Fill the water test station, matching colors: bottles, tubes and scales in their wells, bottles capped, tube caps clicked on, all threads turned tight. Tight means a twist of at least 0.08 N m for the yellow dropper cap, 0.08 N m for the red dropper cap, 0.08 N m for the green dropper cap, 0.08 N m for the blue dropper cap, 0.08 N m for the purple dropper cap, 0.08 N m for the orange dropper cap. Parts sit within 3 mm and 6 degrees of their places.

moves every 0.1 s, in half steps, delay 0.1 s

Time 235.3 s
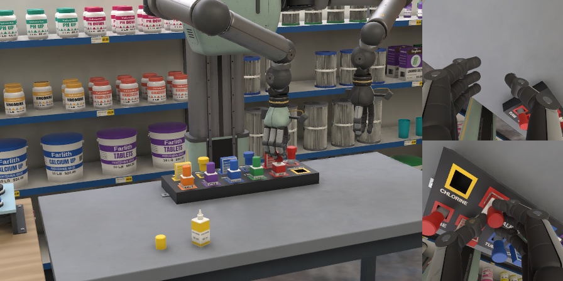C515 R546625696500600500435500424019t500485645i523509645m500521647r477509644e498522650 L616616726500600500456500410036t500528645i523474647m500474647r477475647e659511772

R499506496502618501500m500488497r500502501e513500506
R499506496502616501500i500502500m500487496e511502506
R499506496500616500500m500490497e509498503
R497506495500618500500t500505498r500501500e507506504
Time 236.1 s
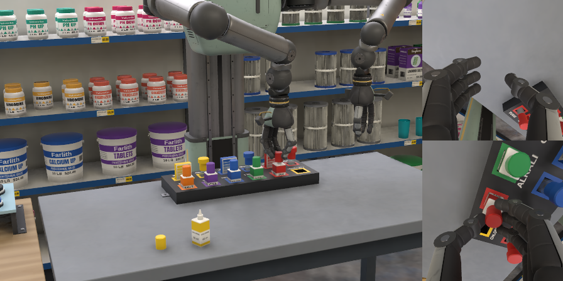C515 R546626695500600500438500578019t500482645i523512645m500519647r477512645e496524650 L616616726500600500456500410036t500528645i523474647m500474647r477475647e659511772

R497506497500614500500t500513495i500497499m500487496r500497499e509498503
R497506497500616500500t500514495e509498503
R497504497502616501500i500497499m500486495r500497499e509502505
R499504497503616499500e509500505
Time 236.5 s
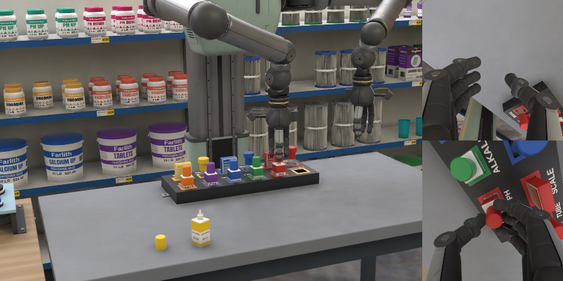C515 R546626695500600499520501598018t500483645i523510644m500519647r477510645e497523650 L616616726500600500456500410036t500528645i523474647m500474647r477475647e659511772

R499506497501616498500t500510496i500499500m500487496r500499500e507504504
R499506497502614501500t500509497i500501501m500487496r500501500e513498506
R499506497502618501500t500507498i500502501m500488497r500502501e507506504
R499506497500616500500t500506498e509498503
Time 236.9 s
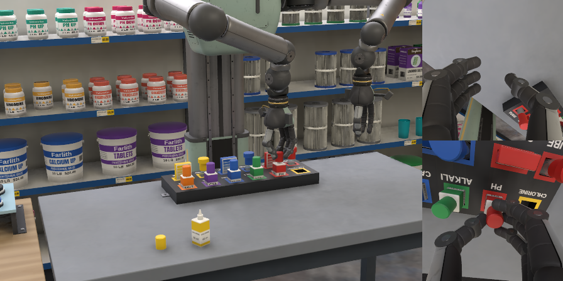C515 R546626695500600500588500547018t500484644i523508644m500520647r477508644e496524650 L616616726500600500456500410036t500528645i523474647m500474647r477475647e659511772

R498506499500612500500t500504499m500492498e509498503
R500506500502596501500t500502500i500499500m500498500r500499500
R501504498503576499500t500500499i500499500m500501500
R499504497501542498500i500500499r500500499
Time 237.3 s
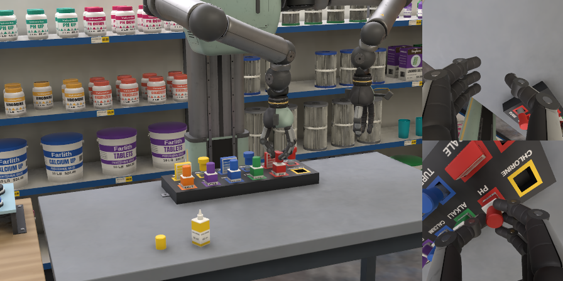C515 R546626696500600500595500468019t500483645i523510645m500520647r477510645e496525650 L616616726500600500456500410036t500528645i523474647m500474647r477475647e659511772

R499504496500514500500t500499500i500501500m500501500r500501500
R501504498t500499500i500502500m500501500r500502500
Rt500496500i500504500m500503499r500504500
Rt500492500i500511501m500506499r500510501
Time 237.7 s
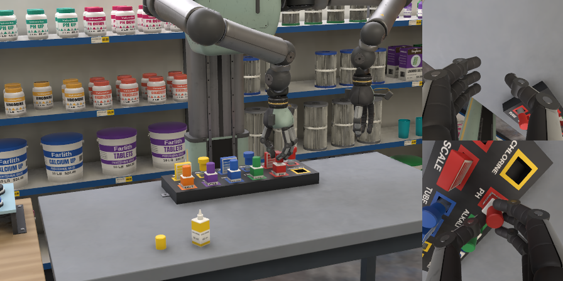C515 R546626696500600500587500450022t500482645i523510644m500522648r477510645e495527650 L616616726500600500456500410036t500528645i523474647m500474647r477475647e659511772

Rt500491500i500513502m500506499r500513502
Ri500512502m500504500r500512502
R499504496500476500500m500501500
R499502496500446500500m500498500e520478504
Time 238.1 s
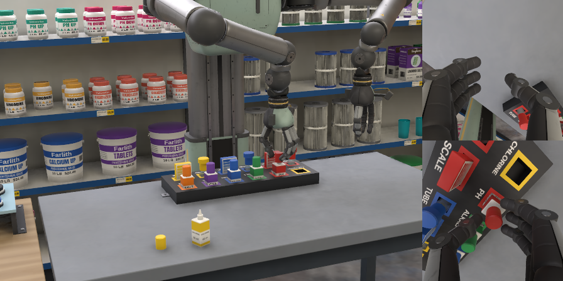C515 R546626696500600500587500451035t500475645i523521646m500528647r477521646e495527650 L616616726500600500456500410036t500528645i523474647m500474647r477475647e659511772

R501502498500416500500r500502500
R501500496500396500500i500501500
R499502496500386500500e525464506
R501502496498384499500
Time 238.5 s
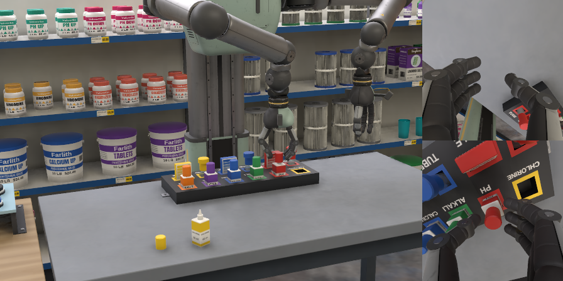C515 R546626696500600500600500507035t500473645i523525646m500526647r477525646e497522650 L616616726500600500456500410036t500528645i523474647m500474647r477475647e659511772

R501502498498384499500
R499502497500384500500e528462511
R499502497499384502500
R499502497499382502500
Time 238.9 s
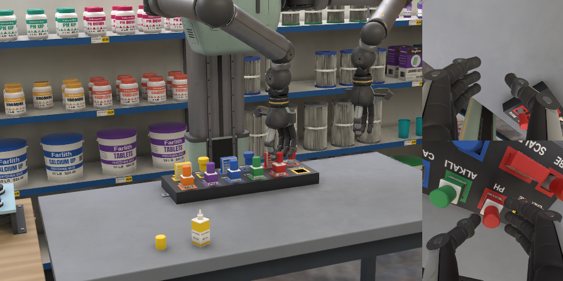C515 R546626696500600500558500582035t500473645i523525646m500526647r477525646e501514651 L616616726500600500456500410036t500528645i523474647m500474647r477475647e659511772

R501504498500384500500e530462517
R499504497500382500500
R499502497500384500500e516482510
R499502497500384500500e507498504
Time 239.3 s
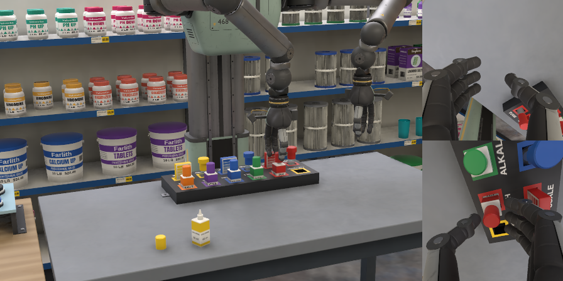C515 R546626695500600499472500596035t500473645i523525646m500526647r477525646e506506653 L616616726500600500456500410036t500528645i523474647m500474647r477475647e659511772

R499504496500384500500e507502504
R499504496500382500500e514490509
R501502498500382500500e514492509
R501502498498384499500e507504504
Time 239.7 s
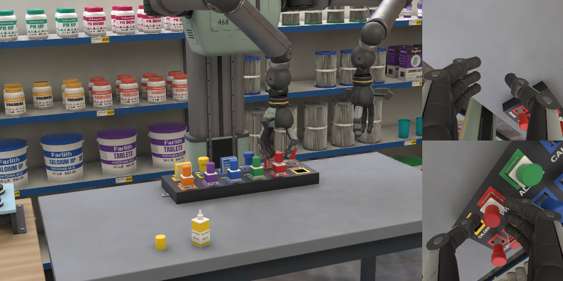C515 R546626695500600500408500539035t500473645i523525646m500526647r477525646e506506653 L616616726500600500456500410036t500528645i523474647m500474647r477475647e659511772

R501504498498384499500e509498505
R499502497500388500500e512494508
R499504496500390500500e512494508
R499504497500388500500e507502504
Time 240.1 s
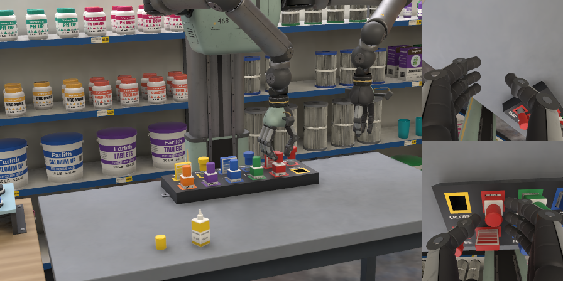C515 R546625696500600500411500455035t500473645i523525646m500526647r477525646e506505654 L616616726500600500456500410036t500528645i523474647m500474647r477475647e659511772

R499502497500388500500t500503500i500497500m500496500r500497500e507498504
R499504497500390500500t500507500i500494500m500492500r500493500e509494505
R499502497500398500500t500510500i500490500m500490500r500490500e502510501
R499502497498410499500t500503499i500499500m500498499r500499500e499516497
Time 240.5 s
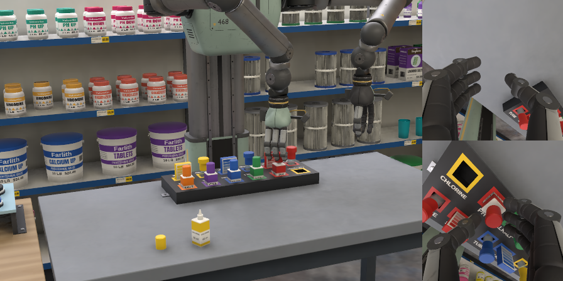C515 R546626696500600500476500403030t500475645i523523646m500523647r477523646e506505653 L616616726500600500456500410036t500528645i523474647m500474647r477475647e659511772

R499504496500448500500t500511497i500495499m500494498r500495499
R501504498500514500500t500518492i500492497m500490496r500492497
R500504500500568500500t500524489i500487495m500486495r500487495
R501502498500598500500t500520490i500490496m500485495r500490496
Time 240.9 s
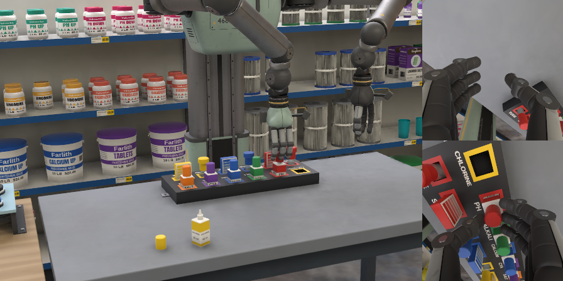C515 R546626696500600500508500400019t500483644i523517646m500520646r477516646e505508652 L616616726500600500456500410036t500528645i523474647m500474647r477475647e659511772

R501504496503612499500t500518492i500493498m500480494r500493498
R501504496503616499500t500515493m500476492
R501504496502616501500t500514494i500497500m500475492r500497500
R501504496500616500500t500514494m500474491e499524502
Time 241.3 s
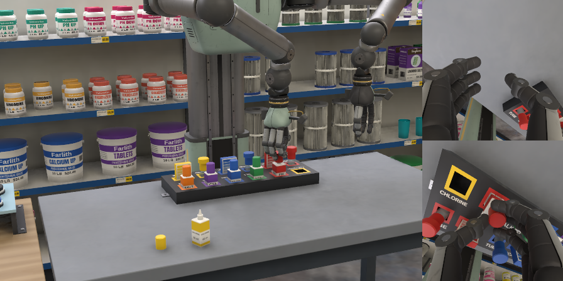C515 R546626696500600500434500425017t500489642i523506642m500524647r477506642e500516650 L616616726500600500456500410036t500528645i523474647m500474647r477475647e659511772

R501504496501616498500e501514503
R499504497501618498500t500513494m500476492
R499502496503616499500t500512495i500501501m500480494r500501501
R500504494503618499500t500510496i500502501m500482495r500502501e497522503
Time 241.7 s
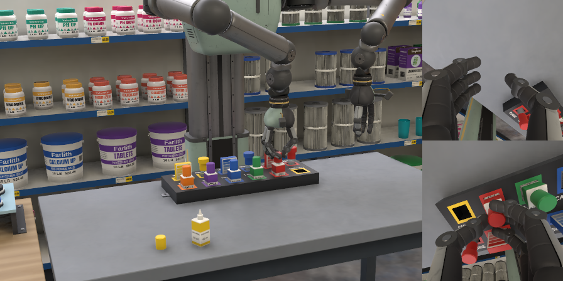C515 R546626696500600499400500504017t500488643i523504642m500523647r477504642e498521650 L616616726500600500456500410036t500528645i523474647m500474647r477475647e659511772

R497504495500618500500t500508497i500503501r500503501e511504506
R497504495500618500500t500507497i500503501m500483495r500503501e508500503
R499504497502616501500t500506498i500503502m500484496r500503502e505506504
R499504497503618499500t500505498r500503501e508494503
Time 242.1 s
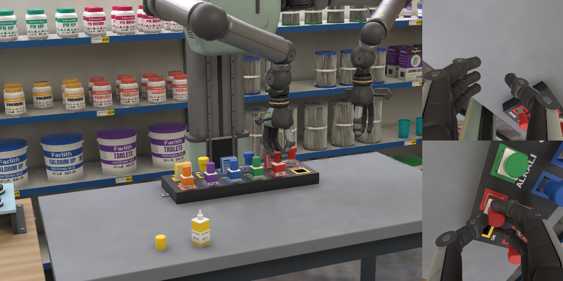C515 R546626695500600499440500580018t500487643i523507643m500522647r477507643e496524650 L616616726500600500456500410036t500528645i523474647m500474647r477475647e659511772

R497504497501616498500i500502501m500482494e506498502
R497504497500616500500t500505498i500502500m500486496e511494504
R497504497502618501500t500504498i500502500m500487496r500502500e511500506
R499504497502616501500t500506498m500485495e508498503
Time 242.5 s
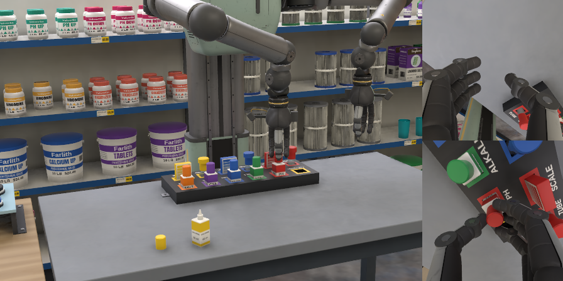C515 R546626695500600500525500597018t500485644i523509644m500521647r477509644e496524650 L616616726500600500456500410036t500528645i523474647m500474647r477475647e659511772

R499504497500616500500t500508497i500499500m500484495r500500501e508500503
R499504497500616500500t500511496m500484495r500498500e509504505
R498504499503616499500t500506498m500491498r500499500e509500505
R498504499503616499500t500501500i500501500m500499500r500500499
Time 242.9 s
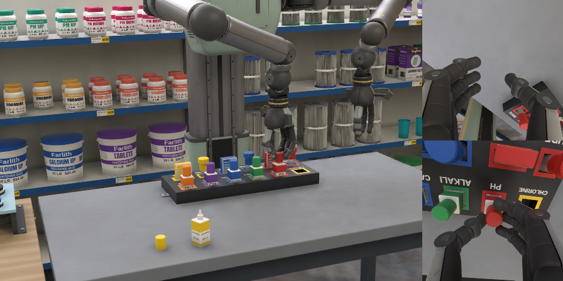C515 R546626695500600500591500542018t500484644i523510644m500520647r477510645e496524650 L616616726500600500456500410036t500528645i523474647m500474647r477475647e659511772

R499504497502608501500t500499500m500501500r500502500e509502505
R501504498500592500500t500499500i500502500e517490506
R501504498500552500500t500498500i500503500m500500499r500503500
R501504498500486500500m500501499
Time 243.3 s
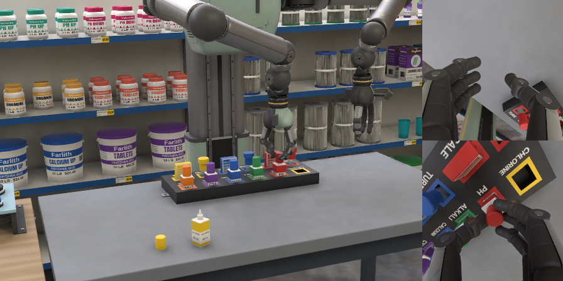C515 R546626695500600500593500463022t500483645i523510644m500522648r477510644e496524650 L616616726500600500456500410036t500528645i523474647m500474647r477475647e659511772

R501504496500432500500t500495499i500505500m500504499r500505500
R501504498500400500500t500490499i500511501m500507499r500511501e525468506
R501502498500390500500t500492500i500511502m500505500r500511502e521472505
R499502496500386500500i500509502m500501500r500509502
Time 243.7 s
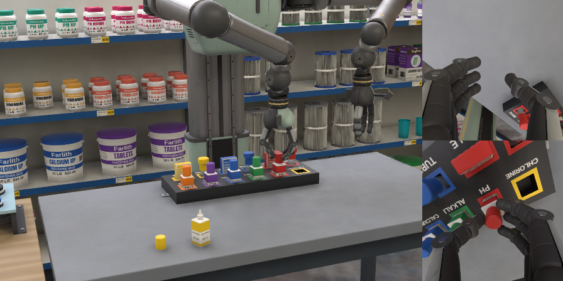C515 R546626696500600500600500502028t500479644i523515645m500525647r477515644e498521650 L616616726500600500456500410036t500528645i523474647m500474647r477475647e659511772

R499504496500384500500i500505501r500505501
R501504498500382500500m500498500r500503501
R501502498498382499500e533462515
R499502497498384499500i500501500
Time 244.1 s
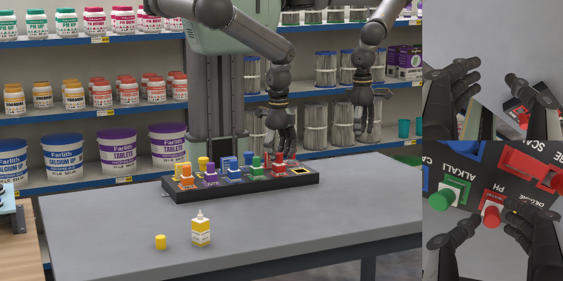C515 R546626696500600500563500578035t500474644i523524646m500526647r477524646e501516651 L616616726500600500456500410036t500528645i523474647m500474647r477475647e659511772

R499504497499384502500e534458518
R499504497499384502500
R499502497500382500500e523472514
R499502497500384500500e509494505
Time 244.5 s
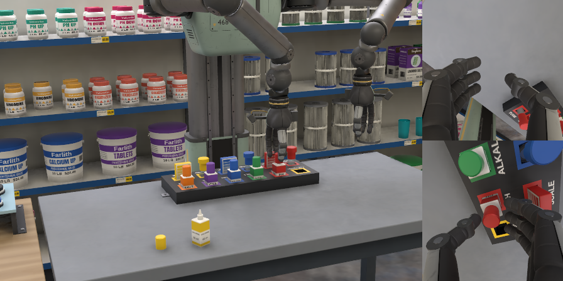C515 R546626696500600499468500595034t500474644i523525646m500526647r477525647e506506654 L616616726500600500456500410036t500528645i523474647m500474647r477475647e659511772

R499504496500384500500e509498505
R499504496500382500500e507502504 Le495506528
R501502498500384500500
R500502500500388500500e509498505
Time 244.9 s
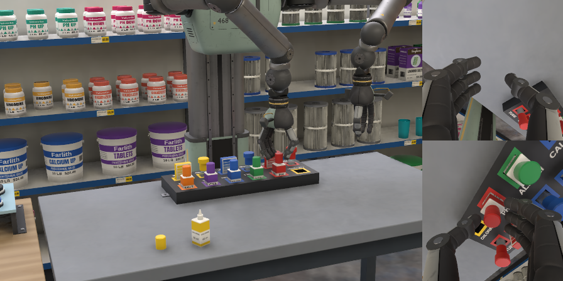C515 R546626695500600500410500545034t500474644i523525646m500526647r477525647e506507653 L616616726500600500456500410036t500528645i523474647m500474647r477475647e659511772

R501502498498390499500e507502504
R499504496498388499500e507504504
R497504495500388500500e507500504
R499502496500388500500e509498505
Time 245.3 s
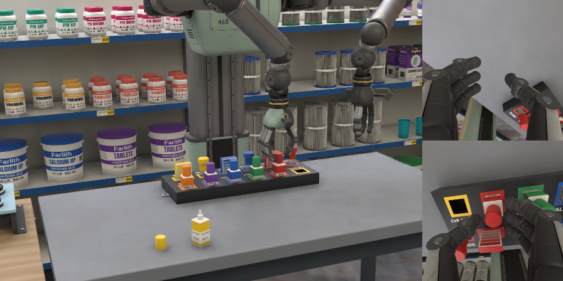C515 R546626696500600499407500462034t500474644i523525646m500526647r477525647e506507653 L616616726500600500456500410036t500528645i523474647m500474647r477475647e659512773

R499504497500390500500t500501501i500498500m500497500r500498500e514494509
R499504497500388500500t500504501i500495500m500494500r500494500e512496508
R501504498500390500500t500508500i500492500m500491500r500491500e507502504
R501502498500404500500t500505500i500496500m500494500r500495500e495520496 Le495504528
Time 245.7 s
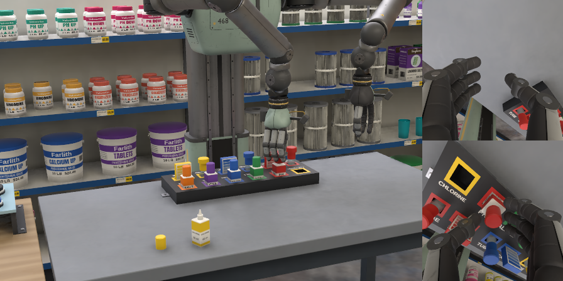C515 R546626695500600500477500403030t500475645i523522646m500522647r477522647e506507653 L616616726500600500456500410036t500528645i523474647m500474647r477475647e659512773

R499502497500422500500t500506500i500496500m500494500r500495500e493516496
R497504495500454500500t500505500i500496500m500499500r500496500
Rt500505498i500498499m500496498r500497499
R501502498500498500500t500514494i500494498m500491496r500493497
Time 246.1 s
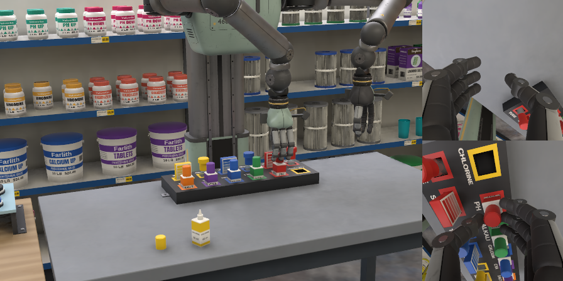C515 R546626695500600500524500403021t500480645i523517646m500519647r477516647e505509652 L616616726500600500456500410036t500528645i523474647m500474647r477475647e659512773

Rt500522489i500490496m500485494r500490495
Rt500522489i500490496m500484494r500490496
R499504496500502500500t500514494i500495499m500484495r500495499
R499504497500526500500t500505498i500501501m500483495r500502501
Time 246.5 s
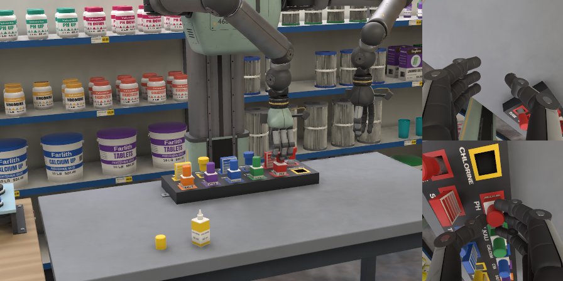C515 R546626696500600500524500403017t500487642i523509643m500521647r477508643e505509652 L616616726500600500456500410036t500528645i523474647m500474647r477475647e659512773

R500504500500558500500t500506498m500482495r500503502
R500504500503586499500t500508497i500500501m500481494r500501501
R501504498503606499500m500484495
R499504496502612501500t500511495i500499499
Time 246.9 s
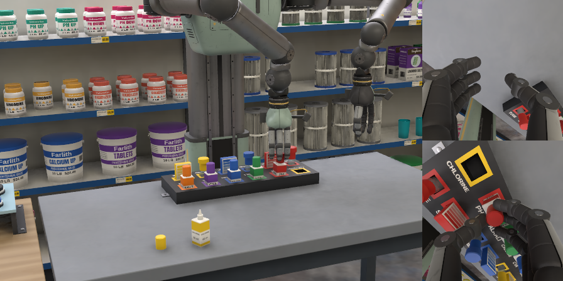C515 R546626696500600500474500404017t500485644i523510644m500520647r477508644e502514651 L616616726500600500456500410036t500528645i523474647m500474647r477475647e659512773

R501502496502616501500t500512495m500484495r500499499
R501502496500618500500t500514494i500498499m500482494r500497499
R501504496500616500500
R499504496501616498500t500513495r500498500
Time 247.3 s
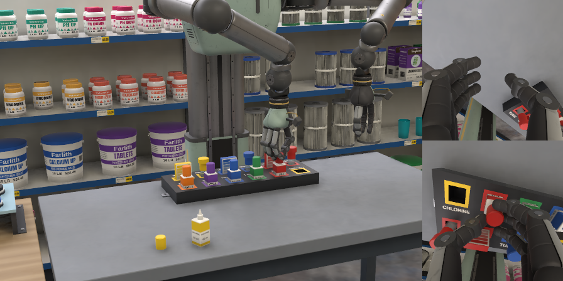C515 R546626696500600500414500449017t500485643i523509643m500520647r477507643e499520650 L616616726500600500456500410036t500528645i523474647m500474647r477475647e659512773

R499504496501618498500t500512495m500481494e496518501
R499504496502616501500t500511496m500483495r500501501e508498503
R499504496502616501500t500509497m500486496r500502501e509496503
R499504496500616500500t500508497i500501501e509496503
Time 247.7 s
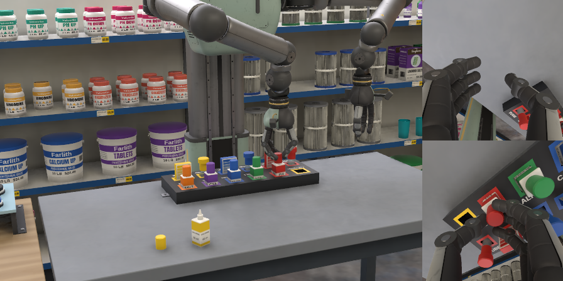C515 R546626695500600500406500535017t500485644i523508644m500520647r477505643e497524650 L616616726500600500456500410036t500528645i523474647m500474647r477475647e659512773

R497504497500616500500t500507498m500487497r500503501e507506504
R497504497500616500500t500505498i500502501m500488497e509496503
R497504495503616499500t500504499i500503501r500503501
R497504495503616499500t500503499m500489497e509498505
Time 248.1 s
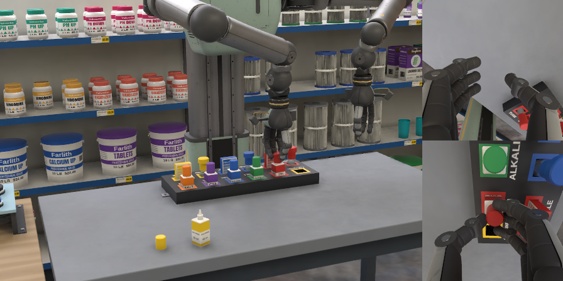C515 R546626695500600499469500595018t500485644i523509644m500520648r477508644e497524650 L616616726500600500456500410036t500528645i523474647m500474647r477475647e659512773

R497504497500618500500t500502499i500503501m500490497r500502501e511496504
R499504497500616500500r500502501e509498503
R498504499502616501500m500489497e506500502
R498504499502618501500t500506498m500489497e509496503
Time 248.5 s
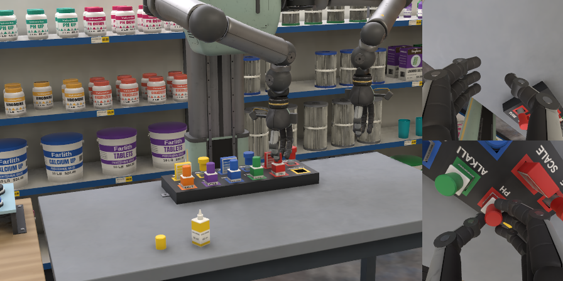C515 R546626695500600500562500579019t500482645i523512645m500518647r477510646e496525650 L616616726500600500456500410036t500528645i523474647m500474647r477475647e659512773

R498504499500618500500i500499500m500491497r500499500e509498503
R498504499501616498500t500503499m500497499e507504504
R500504500501616498500t500501500i500501500m500501500r500500499e508498503
R501504498502604501500t500499500m500501500r500501500
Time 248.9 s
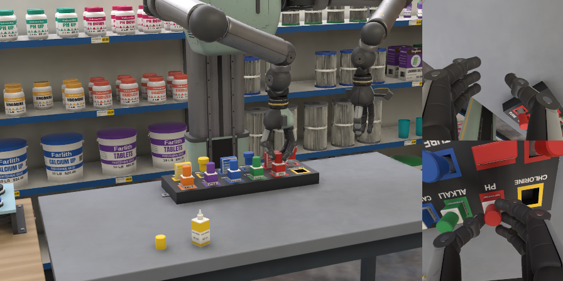C515 R546627695500600500599500512019t500482645i523512645m500518648r477510646e496525650 L616616726500600500456500410036t500528645i523474647m500474647r477475647e659512773

R499504497502582501500i500502500m500501500r500502500e504512506
R501504498500526500500t500498500i500502500m500501500r500503501
R501504496500462500500t500497500i500503500m500502500r500504500
R501504496500418500500t500493499i500507500m500505499r500508500
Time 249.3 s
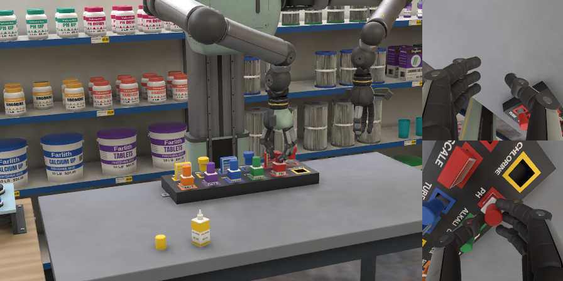C515 R546627696500600500591500460022t500481645i523513645m500520648r477511645e496526650 L616616726500600500456500410036t500528645i523474647m500474647r477475647e659512773

R501502496500396500500t500492500i500510501m500506499r500512501e524466504
R499502497500384500500i500509501m500504499r500511501
R499502497500382500500t500497500e521476507
R501504498500384500500i500504500
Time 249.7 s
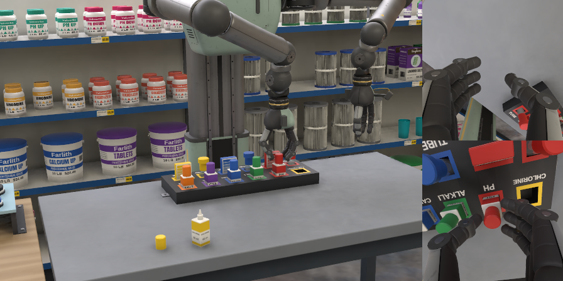C515 R546627696500600500591500542034t500473645i523523646m500525647r477523646e499520650 L616616726500600500456500410036t500528645i523474647m500474647r477475647e659512773

R501504498500384500500i500502500r500502500
R499502496498384499500e530462512
R499502496498384499500
R499504497499384502500
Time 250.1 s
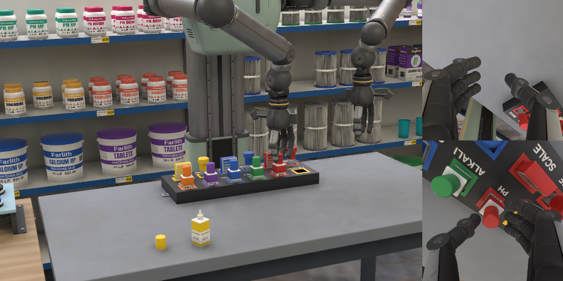C515 R546627695500600500535500594035t500473645i523525646m500526647r477525646e502515651 L616616726500600500456500410036t500528645i523474647m500474647r477475647e659512773

R499504497499384502500e532462517
R499502497500384500500
R499502497500384500500e513488506
R499504497500386500500e509502505
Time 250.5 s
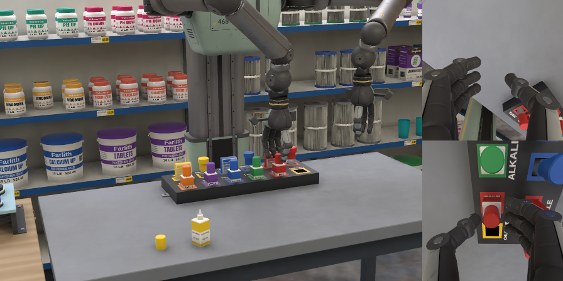C515 R546627695500600499450500587035t500473645i523525646m500526647r477525646e506507654 L616616726500600500456500410036t500528645i523474647m500474647r477475647e659512773

R501504496500386500500e509498505
R499504496500388500500e509494505
R501502498500388500500e506502502
R501502498498390499500
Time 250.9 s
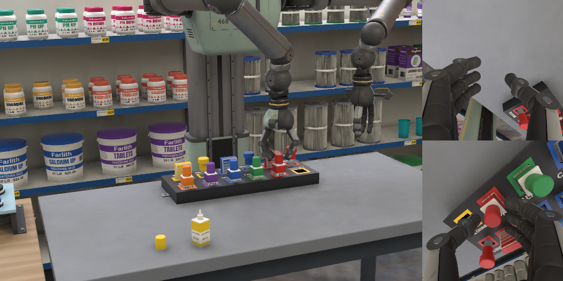C515 R546627695500600500400500508035t500473645i523525646m500526647r477525646e506507653 L616616726500600500456500410036t500528645i523474647m500474647r477475647e659511773

R499504497498390499500e511496506
R499504497500390500500e507500504
R499504497500388500500e507500504
R499502497500388500500t500503500i500498500m500497500r500497500e509494505
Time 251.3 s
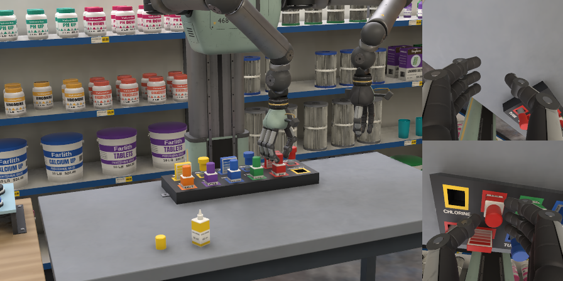C515 R546627696500600500421500439035t500473645i523525646m500526647r477525646e506507653 L616616726500600500456500410036t500528645i523474647m500474647r477475647e659511772

R499500496500390500500t500506500i500494500m500493500r500494500e507498504
R499504496500394500500t500510500i500491500m500490500r500490500e504506501
R499504497500408500500t500511500i500489500m500489500r500489500e504510501
R501502498500444500500t500505498i500498499m500497499r500498499
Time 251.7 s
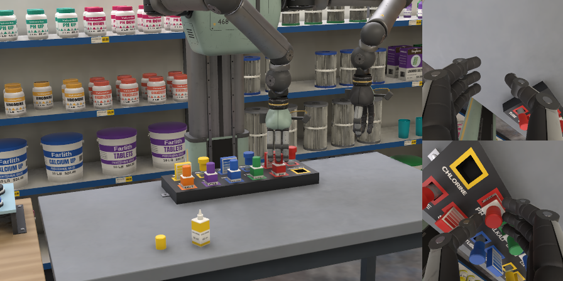C515 R546627695500600500492500400025t500477645i523521646m500521647r477521647e506507653 L616616726500600500456500410036t500528645i523474647m500474647r477475647e659512773

R498504499500506500500t500512495i500496498m500493497r500496498
R500504500500562500500t500520490i500493496m500488494r500493496
R501504498500596500500t500522489i500491496m500485494r500490496
R501504496500614500500i500491497m500481493r500490497
